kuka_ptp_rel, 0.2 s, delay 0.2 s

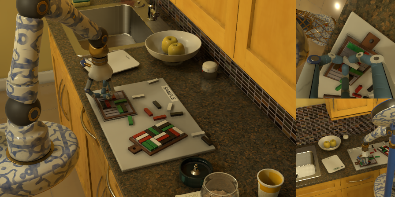R joints -34 10 -3 124 0 45 30, 362 181 43, 1 0 -100, 100 2 1, 15, tips 0 -16 132, 15 8 133, -13 6 133. Torso joints 524. Base. Camera 12 -1372 1056, 27 79 -54, 94 -33 -1

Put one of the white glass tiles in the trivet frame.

PTP_REL {A1 -0.03, A2 0.00, A3 0.02, A4 0.00, A5 -0.02, A6 0.00, A7 0.06}
GRIP(12.0)
